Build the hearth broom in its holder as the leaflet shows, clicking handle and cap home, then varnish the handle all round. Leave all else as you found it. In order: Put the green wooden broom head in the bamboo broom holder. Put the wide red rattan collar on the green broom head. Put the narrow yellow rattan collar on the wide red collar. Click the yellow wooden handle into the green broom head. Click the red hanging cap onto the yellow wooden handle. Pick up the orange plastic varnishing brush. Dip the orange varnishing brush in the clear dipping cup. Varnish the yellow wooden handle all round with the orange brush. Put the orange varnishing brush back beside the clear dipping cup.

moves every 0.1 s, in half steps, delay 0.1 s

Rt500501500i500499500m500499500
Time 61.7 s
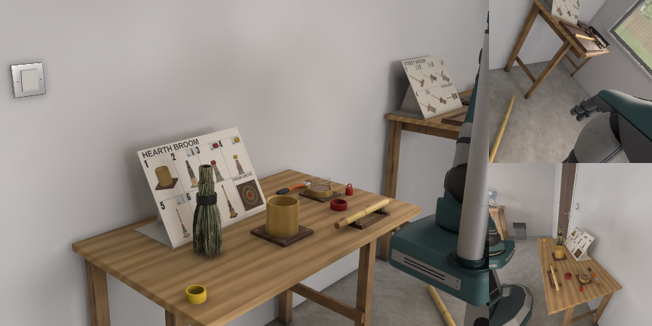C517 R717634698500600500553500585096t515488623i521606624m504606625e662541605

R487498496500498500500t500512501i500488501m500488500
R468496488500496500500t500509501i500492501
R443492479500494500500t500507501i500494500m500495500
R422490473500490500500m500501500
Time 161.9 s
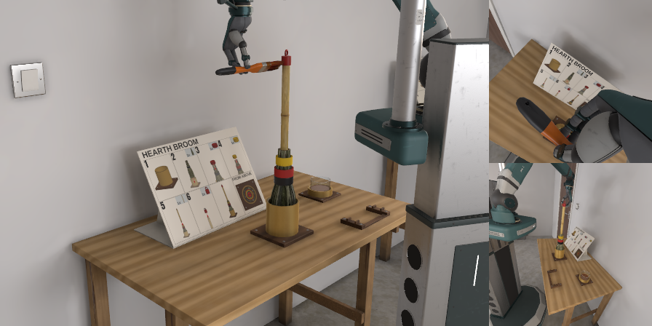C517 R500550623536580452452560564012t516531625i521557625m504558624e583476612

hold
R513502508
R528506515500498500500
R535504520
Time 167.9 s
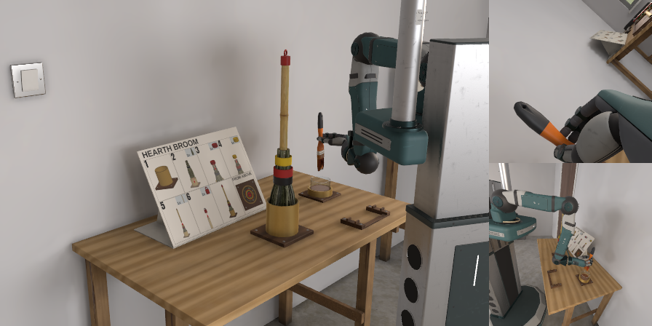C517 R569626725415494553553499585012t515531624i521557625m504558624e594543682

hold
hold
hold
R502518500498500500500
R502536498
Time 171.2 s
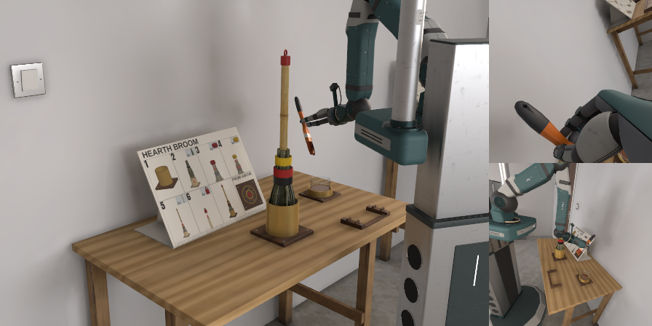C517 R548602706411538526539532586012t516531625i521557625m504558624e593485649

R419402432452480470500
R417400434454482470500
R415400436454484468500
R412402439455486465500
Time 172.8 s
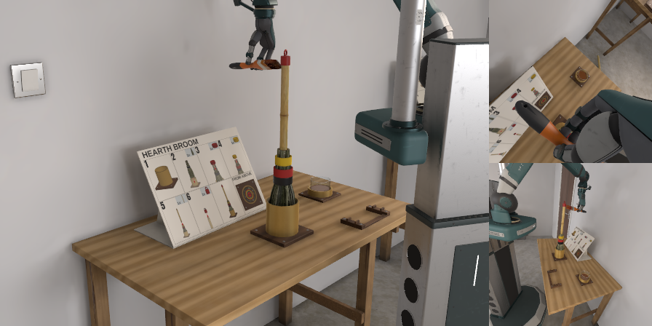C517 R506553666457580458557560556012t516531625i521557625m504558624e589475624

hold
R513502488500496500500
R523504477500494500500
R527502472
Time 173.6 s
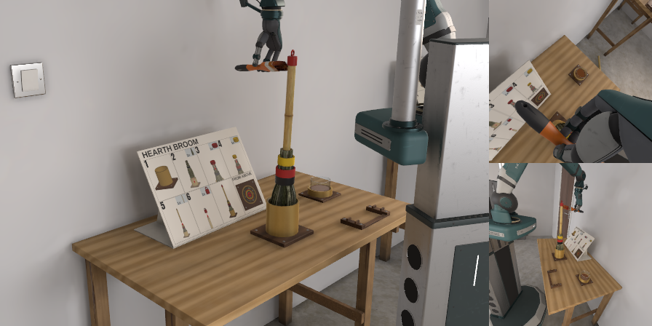C517 R511554661458580457555560558012t516531625i521557625m504558624e594472620

R499518488
R499526490
R500536496
R500554500t499517494
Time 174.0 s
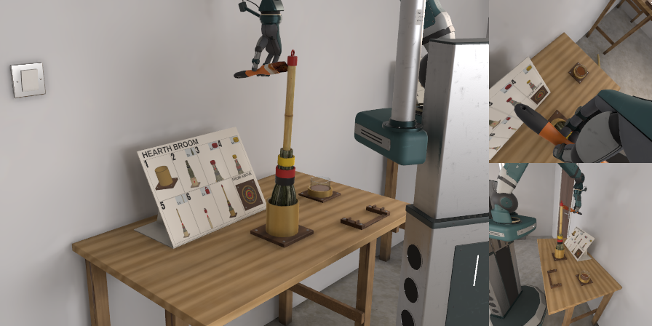C517 R510558659458580457556560557011t517531625i521557625m504557624e592473621

R498568502
R498576502
R498578502
R498578502
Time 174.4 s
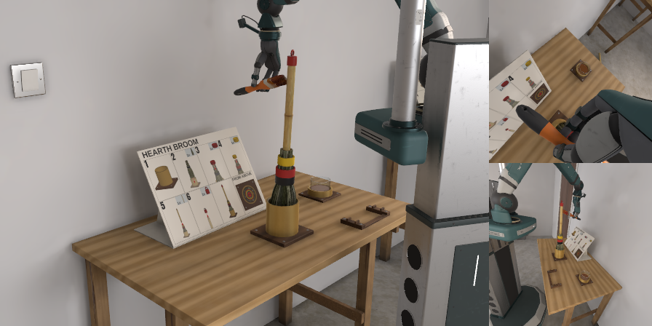C517 R510572659458580457556560557011t516531624i521557625m504557624e588476624

R499576504
R499578504
R498576502
R498578502
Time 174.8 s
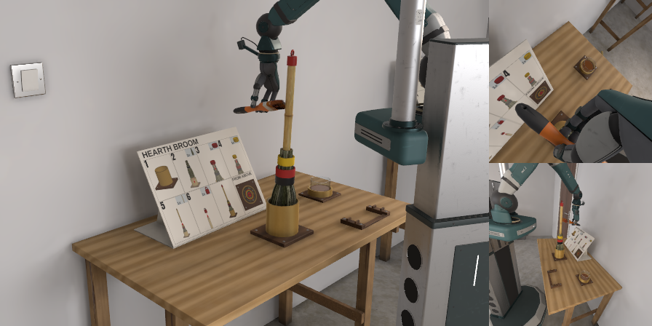C517 R509588660458580457556560557011t516531624i521557625m504558624e581481627

R498578502
R499576504
R499572504
R498560502
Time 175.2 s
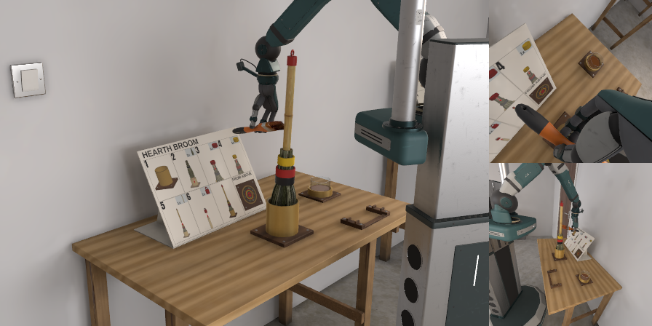C517 R509602660458580457556560557011t516531624i521557625m504558624e576485630

R500544502
R500528500
R500514502
R491496511
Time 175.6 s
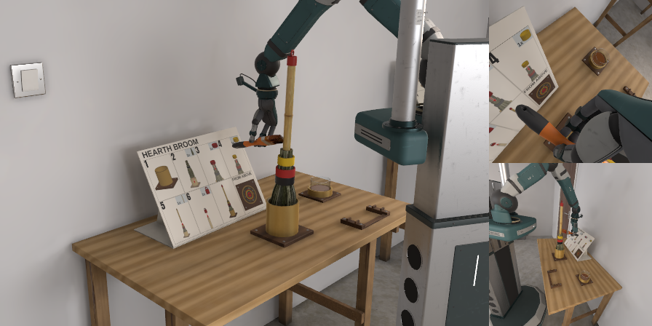C517 R508612661458580457556560557011t516531624i521557625m504557624e572490633

R482482520
R477476525
R479474527500502500500
R488464534500510500500
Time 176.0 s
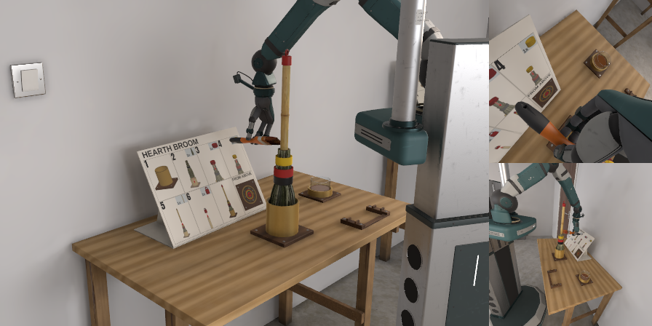C517 R505609664458580457556560557012t515531624i521557625m504558624e571491634

R501452540500520500500
R524438545500534500500
R546428547500546500500
R564418544500554500500
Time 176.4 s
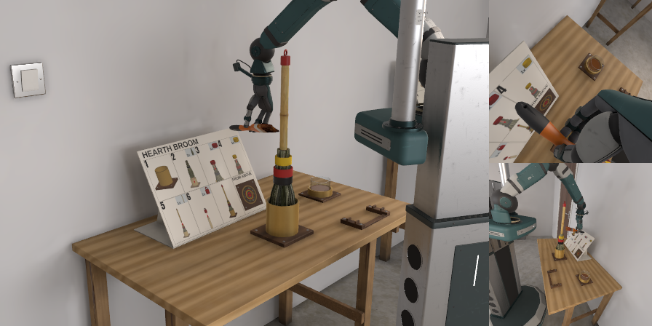C517 R505600672453580463564560549012t515531624i521557625m504558624e574489635

R573410539500558498500
R578404528500558498500
R576402515500558498500
R577406500500558500500
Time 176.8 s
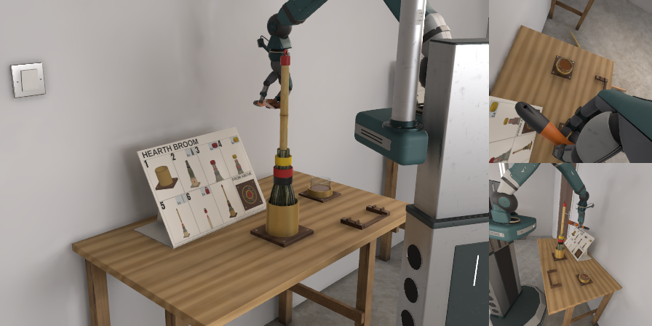C517 R519582681442580485577560520012t515531624i521557625m504558624e588478632

R575414491500556500500
R568426481500550500500
R560436478500546498500
R549448472498538498500
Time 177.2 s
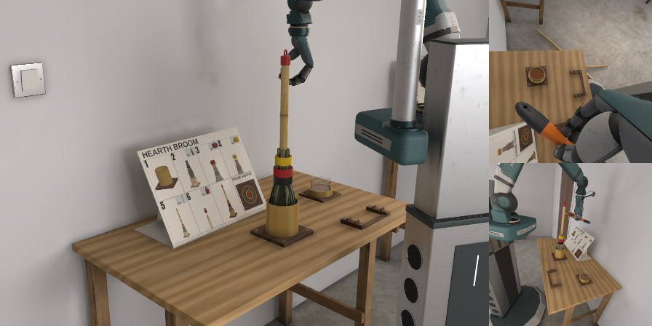C517 R536563680440580511578561486012t515531624i521557625m504558624e606468620

R536458469500530498500
R520472467500516500500
R506484469
R498494480
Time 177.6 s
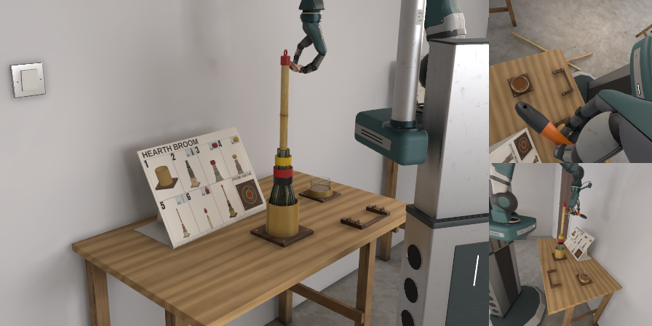C517 R542555675443580521575561473012t515531624i521557625m504558624e613466613

hold
hold
hold
R494500485
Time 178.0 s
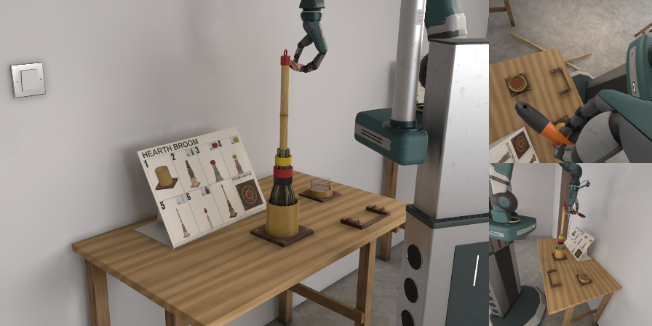C517 R542555673443580521575560472012t515531624i521557625m504558624e613466613

R488498471t499517495
R485498464
R486498468
R489502479
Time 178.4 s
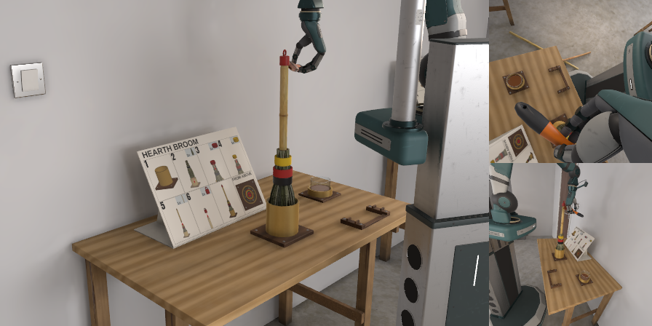C517 R540555668443580521575560473012t515531624i521557625m504558624e613465611

R493504489
R492510497500502500500
R490516499
R492526501
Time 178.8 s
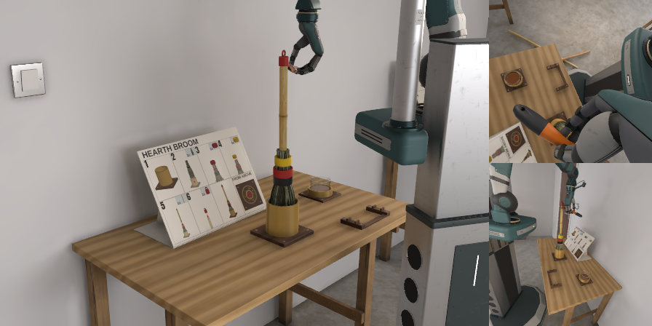C517 R538556666443580521575560472012t515531624i521557625m504558624e613465611

R498538502
R502554502
R502566502
R502574504
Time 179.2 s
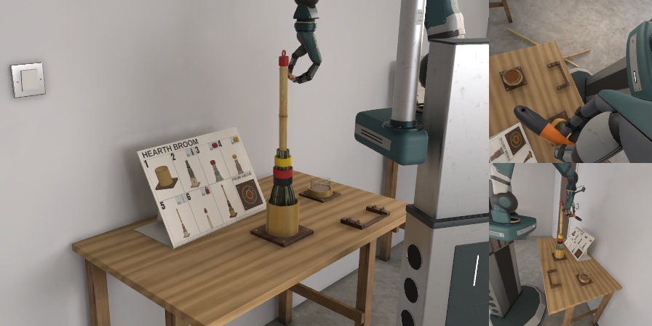C517 R537565666444580521575560472012t515531624i521557625m504558624e608467614

R500576504
R502576504
R502576504
R504576503
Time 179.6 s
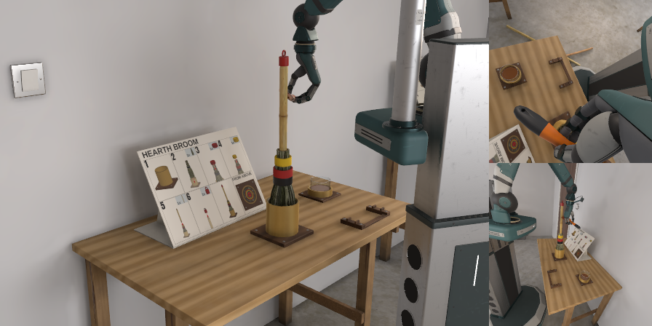C517 R538581667444580521575560472012t515531624i521557625m504558624e601469620

R502574502
R502574502
R502574504
R502576504
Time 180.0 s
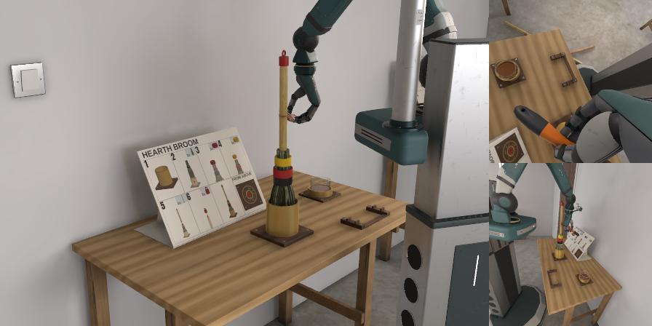C517 R538595667444580521575560472012t515531624i521557625m504558624e595473624

R502574502
R502560502
R502542502
R502526500
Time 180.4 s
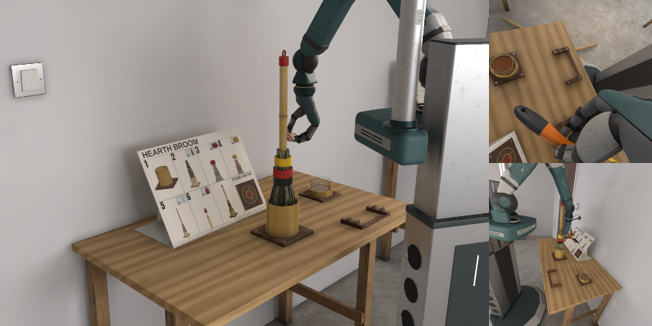C517 R538609668444580521575560472012t515531624i521557625m504558624e587479631

R502514502
R506496513
R511480527
R516472534500502500500
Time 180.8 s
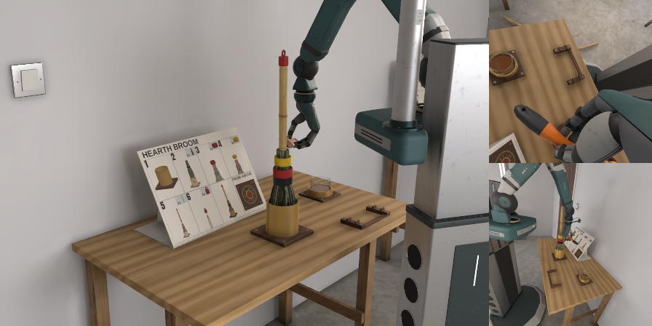C517 R539613669444580521575560472012t515531624i521557625m504558624e585480633

R519472536500502502500t501517495i500491497
R526482543509496509500
R535496550518490518500
R543512553532482526500
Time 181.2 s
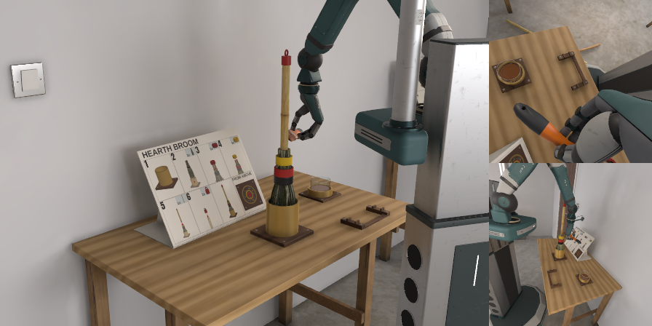C517 R542608677442578523573563474012t515531624i521557625m504558624e590478634

R547522555542474527500
R549530556552472526500
R552534558557474521500
R552534562561478517500
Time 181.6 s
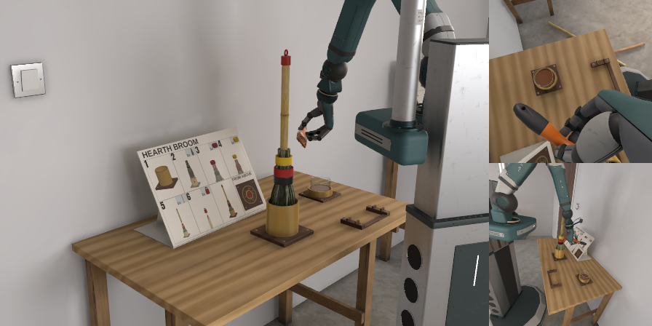C517 R550611688425559530563578504012t515531625i521557625m504558624e595479639

R551532566564482512500
R549530568565486508500
R545528567567490506500
R540524565569494503500
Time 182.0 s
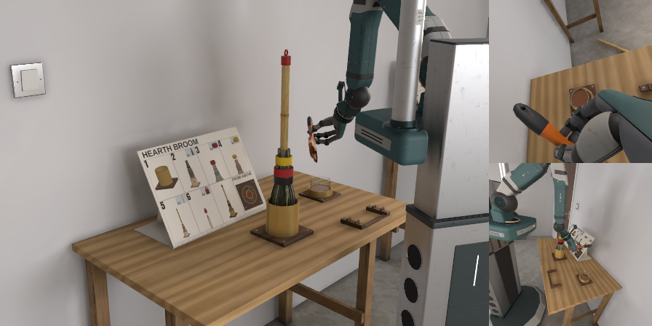C517 R559616701416536540552572546012t515531625i521557625m504558624e593491656

R536522564569498501500
R532520561566500500500t502517495
R527518557566502500500
R522516550562502498500
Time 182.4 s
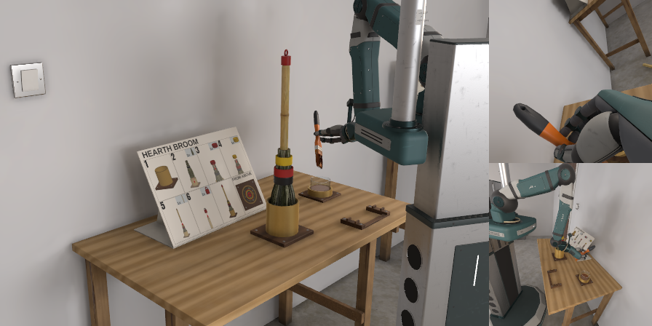C517 R565620715414515549550543575012t515531625i521557625m504558624e592515673

R517518542554504497500
R514520534544504498500
R512522529536504499500
R508528519526504501500
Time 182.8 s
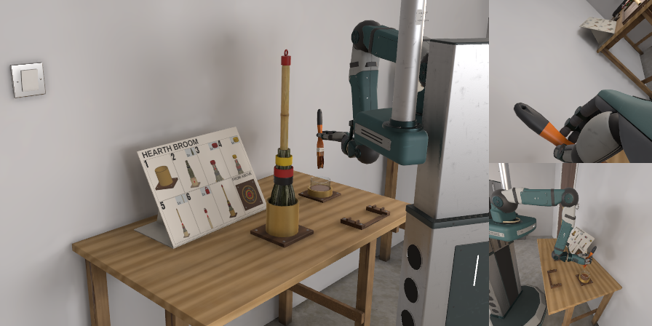C517 R568623724415497552552511585012t515531625i521557625m504558624e594536681

R505530511518502500500
R505520505
hold
hold
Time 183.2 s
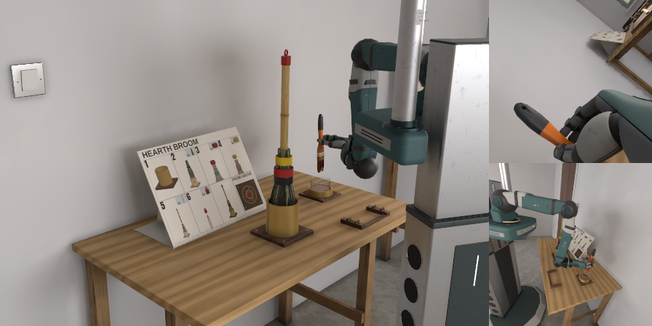C517 R569628727416490553553499585012t515531625i521557625m504558624e595548682

R502500500500500500500
R500504500
R502518498498500500500
R502534498
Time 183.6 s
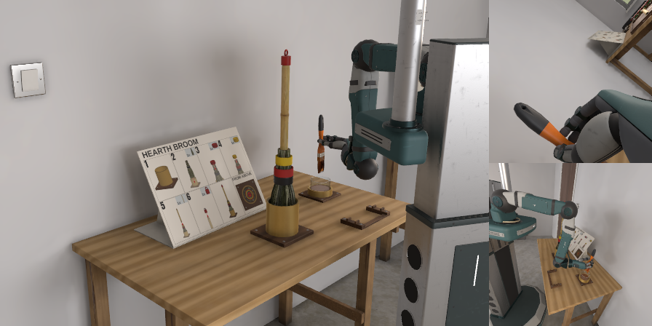C517 R570628727416490553553499584012t515531625i521557625m504558624e595549682

R502548498
R502552498
R502546498498500498500
R502536500
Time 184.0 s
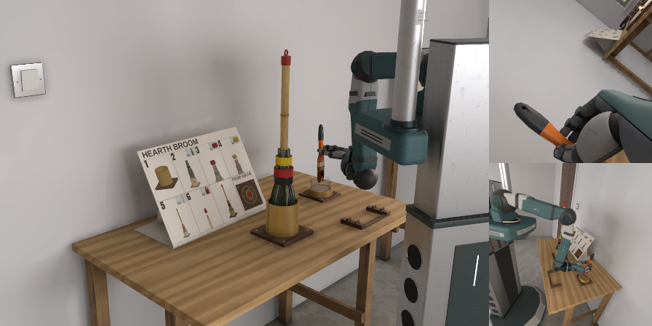C517 R570639726416490553554500584012t515531625i521557625m504558624e595559682

R500526502
R500522500500500500500
R500518500
R502516500
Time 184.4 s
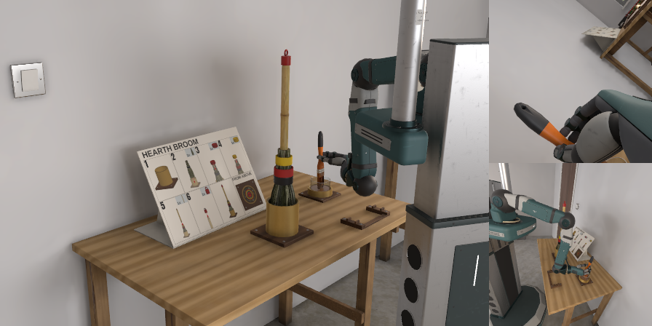C517 R570644726416490553554500584012t515531625i521557625m504558624e595563682

R502510500
hold
R500496500
R500490500
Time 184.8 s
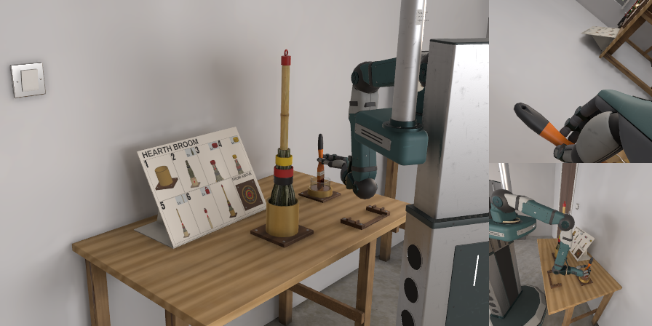C517 R570645726416491553554500584012t515531625i521557625m504558624e596565681

R500482500
R500478500
R500476500
R500472500
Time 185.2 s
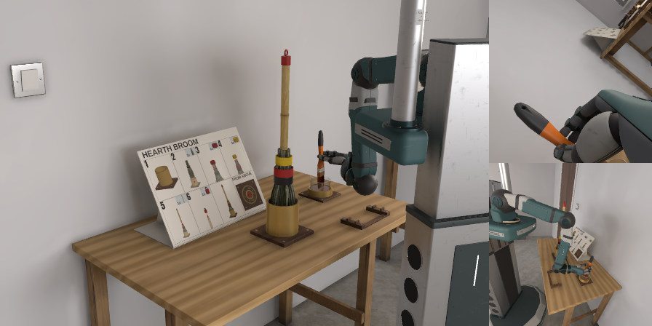C517 R570642726416491553554500584012t515531625i521557625m504558624e595562682

R500462500
R498452498
R491444495497498492500
R484438488494496483500
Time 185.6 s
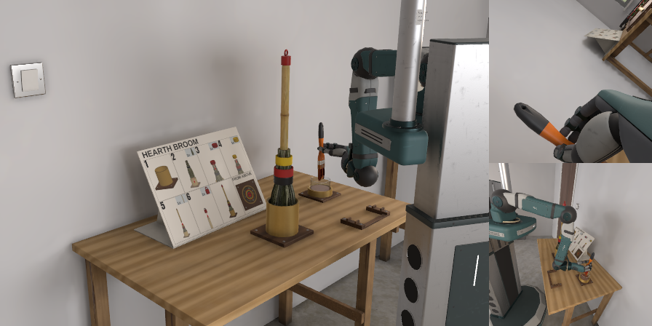C517 R570634726416491553553500584012t515531625i521557625m504558624e595555682

R471436475490494469500
R461434463487488457500
R454432453485484447500
R453432447485480441500
